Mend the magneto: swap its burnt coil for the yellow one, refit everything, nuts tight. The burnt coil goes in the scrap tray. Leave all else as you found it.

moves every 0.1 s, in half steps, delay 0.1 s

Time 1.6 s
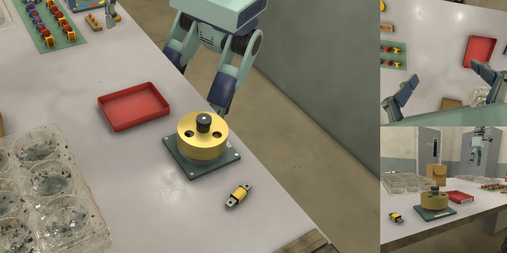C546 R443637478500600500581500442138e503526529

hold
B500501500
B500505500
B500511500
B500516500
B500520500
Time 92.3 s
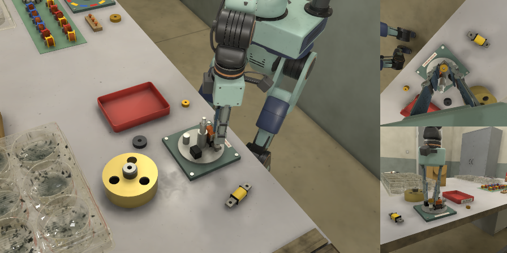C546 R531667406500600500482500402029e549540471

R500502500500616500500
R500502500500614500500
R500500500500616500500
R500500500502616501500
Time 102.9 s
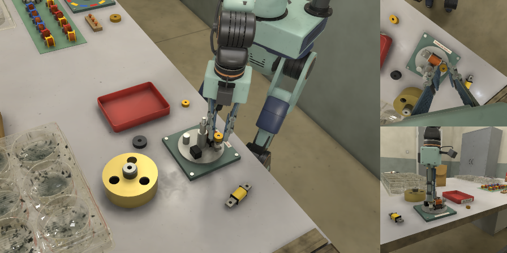C546 R531667406500600499600500505022e535541475

R499500502502384501500
R499500502502386501500
R499500502501384498500
R499500502501384498500
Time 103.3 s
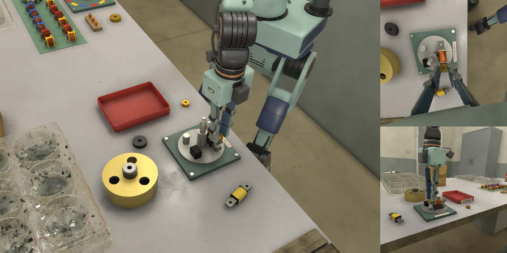C546 R531667406500600500560500580022e527544477

R499500502502384501500e456522511
R499500502502384501500
R500500500502384499500
R500500500502386499500
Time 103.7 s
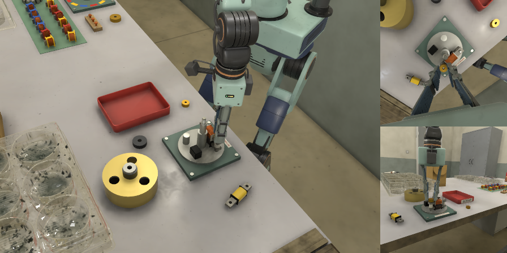C546 R531666406500600500487500599022e520548479

R500500500501386498500
R500500500501384498500
R500500500501386498500
R500498500500384500500
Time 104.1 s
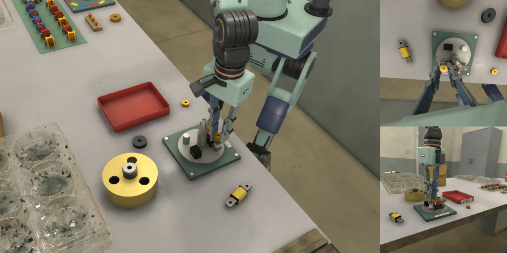C546 R531666406500600500416500554022e512553481

R500496500500392500500e467532508
R500498500500432500500
hold
hold
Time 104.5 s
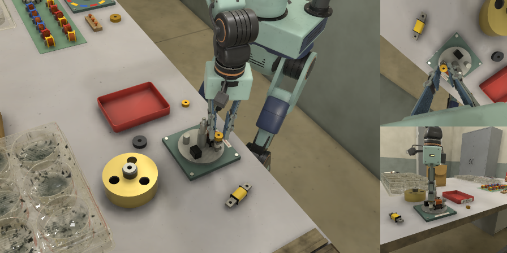C546 R531666406500600500400500495022e506559483

R500500500500500500500
hold
R501494498
R497472495500508500500
R492452483500516500500
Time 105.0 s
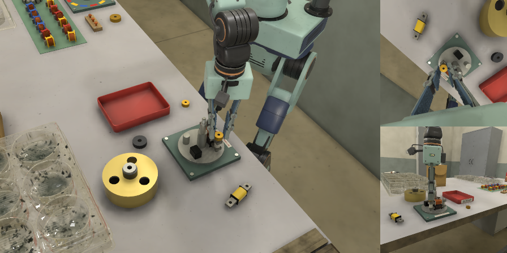C546 R531663406500600500400500497022e506558483

R475460452500524500500
R459486421502528501500
R447510405500530500500
R449524406498532501500
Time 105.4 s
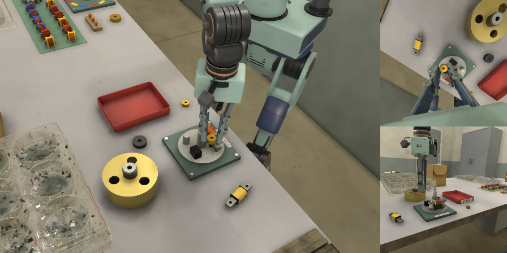C546 R524659394501600501401501513022e508560478

R451542412498532501500
R457562422498530501500
R468576442498528501500
R481578462497524503500e506564460
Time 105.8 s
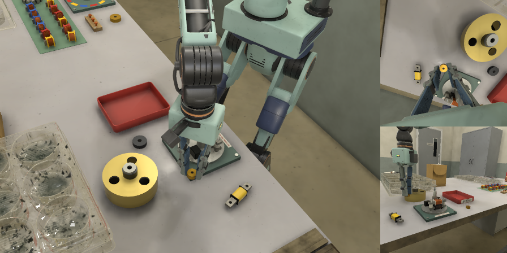C546 R514672375501600501408501539022e512579459

R491564481497518503500
R496546493498510501500
R498524499
R500510500500502500514
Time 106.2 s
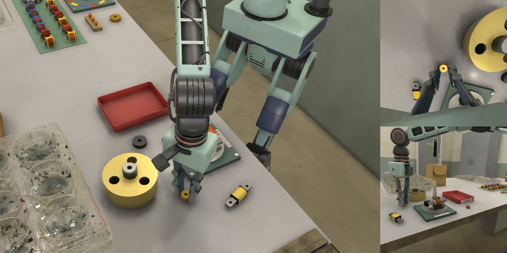C546 R512682372500600500411500546022e512586456

hold
R502502501
hold
hold
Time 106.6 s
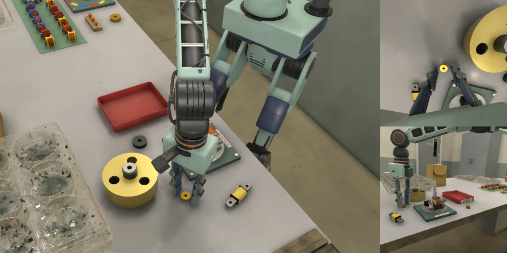C546 R512682372500600500412500547036e513586456

hold
R500480500500520500500
R500458500500544500500
R499440502500574500500
R499434502500600500540
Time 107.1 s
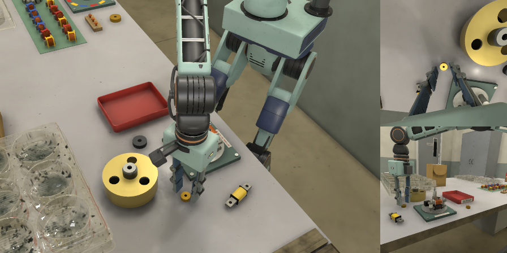C546 R512678372500600500420500560036e513584457

R502434507499610502540
R506440516499612502540
R512446532500614500540e511440528
R515450543500616500539
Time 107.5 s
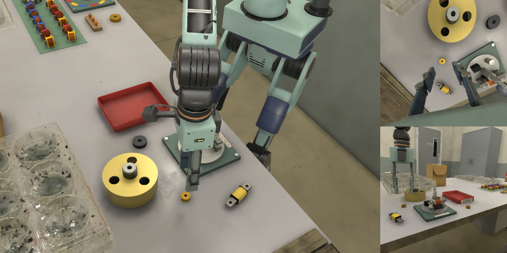C546 R513664374500600499486500599059e517572459

R516454548500614500500
R518454550501614498500
R517460552501612498500
R517466554502614499500
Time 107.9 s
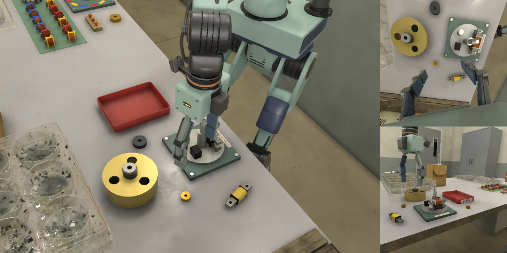C546 R517653385500600499574501567098e524552470

R520478557502612499500
R523488562500614500500
R524492564500614500500e541448540
R522494564502612499500e540456537
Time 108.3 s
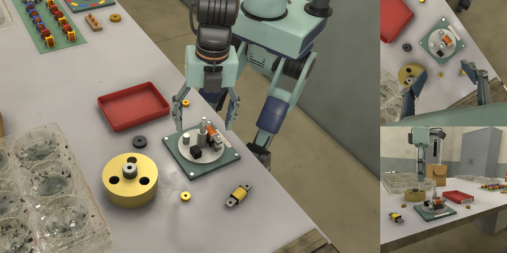C546 R521648398500600499599500487098e533539479

R520502563502612499500e543462534
R521512560500604500500e540470529
R515550543500574500500
R506588522502538501500
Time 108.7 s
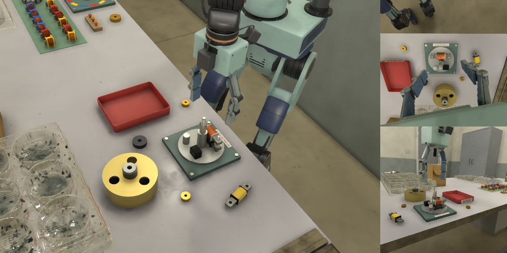C546 R526650412500600499560499420098e541533485

R502598507502514499500
R502584501
R500558500
R499536498500498500479
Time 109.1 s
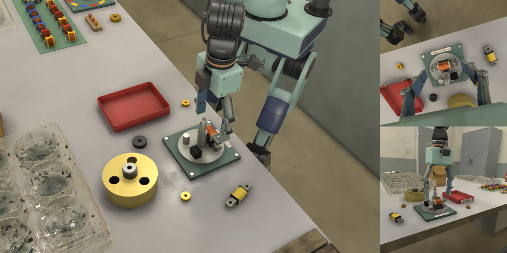C546 R527668413501600500551500414098e538539478

R500516500
R500504500
R500500500
hold
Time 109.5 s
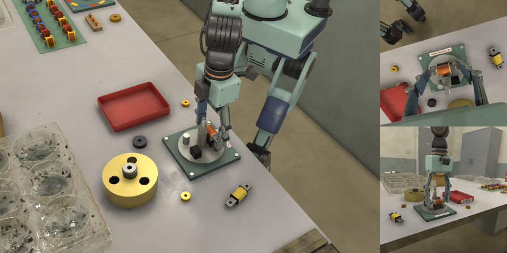C546 R526673413501600500552500415083e536541475

hold
R500500500500500500492
hold
hold
hold
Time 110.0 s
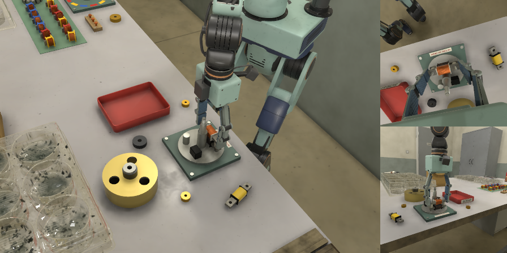C546 R526673413500600500552500415083e537541475

hold
R500470500
R500438500
R500410500
R495400497
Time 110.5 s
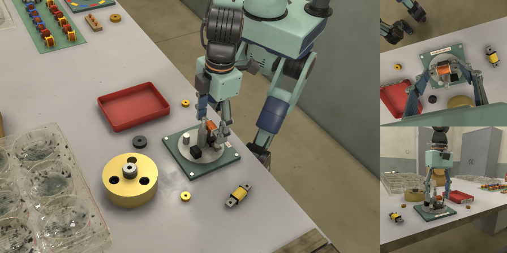C546 R526664413500600500552500415083e540536481

R466416479
R439446459
R418484443
R409508438
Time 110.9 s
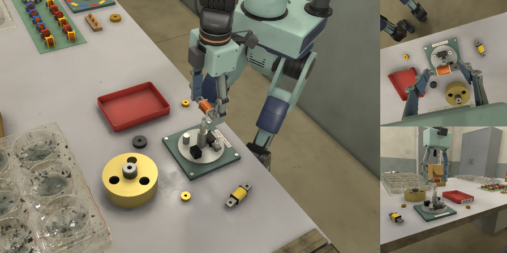C546 R517649407501600500552500415083e536538480

R415536444e446560453
R428560452e450564454
R455584467e463558459
R476602483
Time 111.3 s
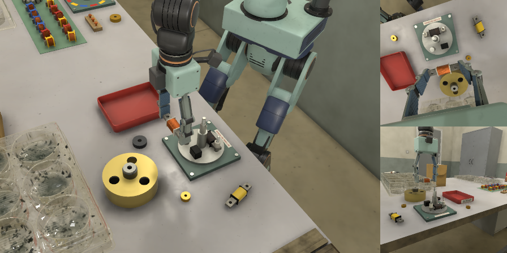C546 R502656397501600501552500415083e527549471

R491606494
R501596498
R502572499
R502544501
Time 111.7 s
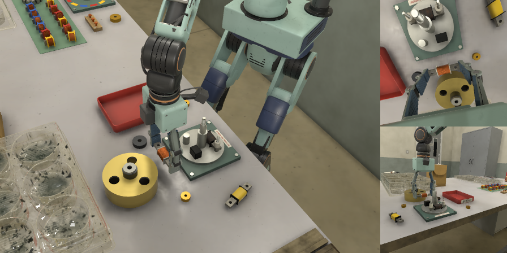C546 R499680394501600501552500415083e522561463

R501522502
R500510500499500502515
R500504500
R500502500500500500500
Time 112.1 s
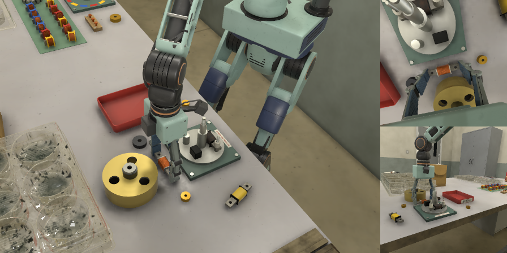C546 R499684394500600500552500415085e522563462

hold
hold
hold
R500472500
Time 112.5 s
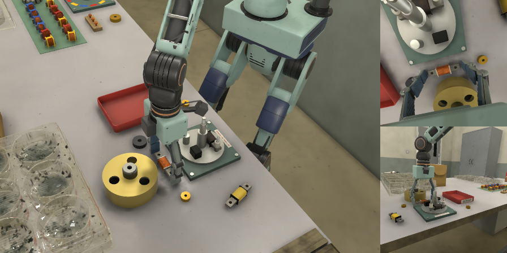C546 R499684394500600500552500415098e522563462

R500440500
R501412502
R501398502500496500460
R508394508500476500460
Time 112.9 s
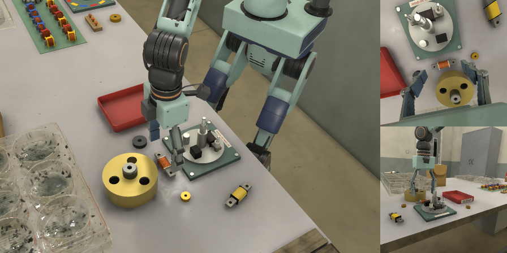C546 R499667394500600500553500415098e525554467

R518398519501450498460e508452548
R533422538502420499460e504452557
R548452554502398501460
R559476565500390500462
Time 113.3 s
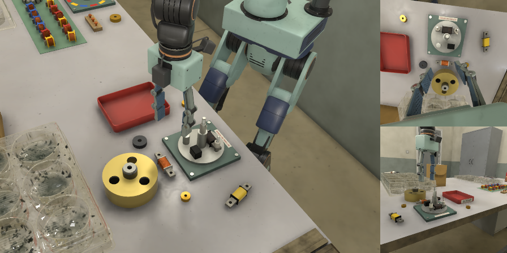C546 R506650402500600500590500456052e527543479

R564488571501386498500
R564496571502390499500
R559502565502398499500
R542520546502430499500
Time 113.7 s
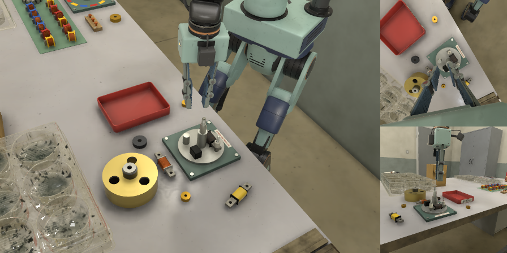C546 R519648417500600499593501537028e531534493

R521534524502464499500
R509528506502484499500
hold
R500500500
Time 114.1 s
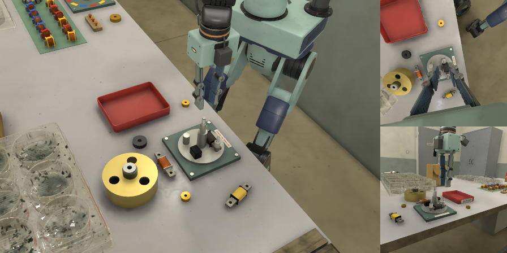C546 R522653420500600500585500552028e531534493

hold
hold
hold
R501520498e487508494
R501540498e479516486
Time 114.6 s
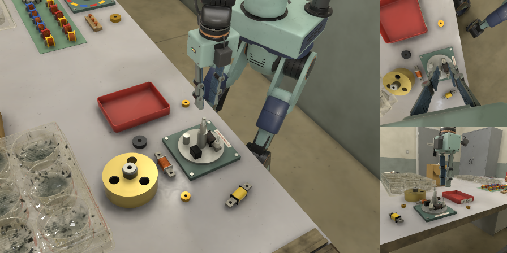C546 R522653420500600500586500552028e530534493

R501560498
R500566500
R499562502
R500550500
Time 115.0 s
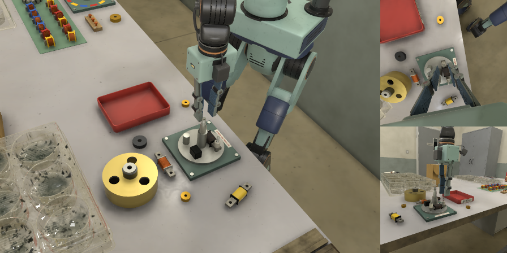C546 R522666420500600501586499552028e525540486

R500534500
R500524500
hold
R500504500
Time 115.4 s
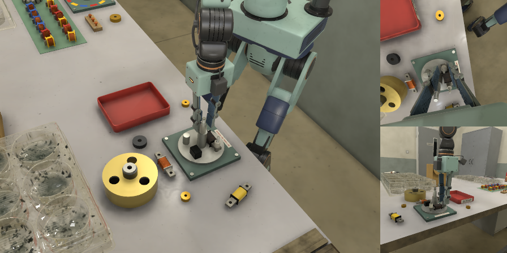C546 R522674420500600500586500552028e523543484

hold
R500500500500500500484
hold
hold
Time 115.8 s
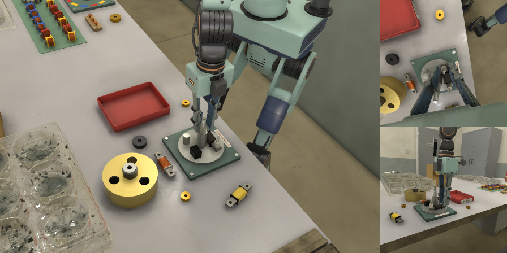C546 R522674420500600500586500552023e523543484

hold
hold
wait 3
R500476500
R499450504
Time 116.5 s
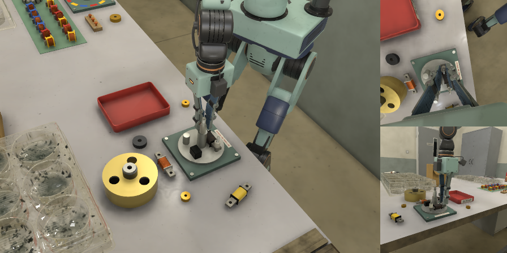C546 R522672420500600500586500552015e524542485

R492430514
R484430531
R471464556
R460510572
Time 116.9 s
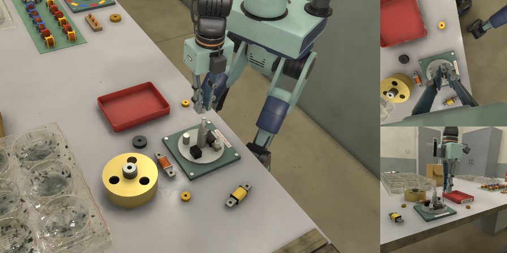C546 R519659427500600500586500552015e528534495

R461552568
R470576552
R483584533
R492576516
